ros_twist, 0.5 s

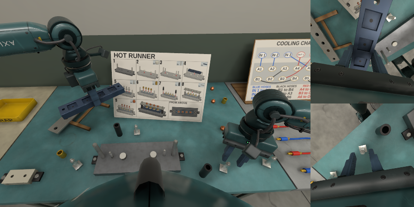R 266 -250 89, -19 8 -98, 42 91 0, 33. L 451 201 193, 0 0 -100, -80 -60 0, 44. Base. Camera 111 -2 505, 70 -2 -71, -3 -100 0

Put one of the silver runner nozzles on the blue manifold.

right_twist: {linear: {x: 0.000, y: 0.000, z: 0.000}, angular: {x: 0.00, y: 0.00, z: 0.00}}
right_gripper: {position: 0.033}
left_twist: {linear: {x: -0.165, y: -0.173, z: -0.012}, angular: {x: 0.00, y: 0.00, z: -0.56}}
left_gripper: {position: 0.034}
cmd_vel: {linear: {x: 0.000, y: 0.000}, angular: {z: 0.000}}
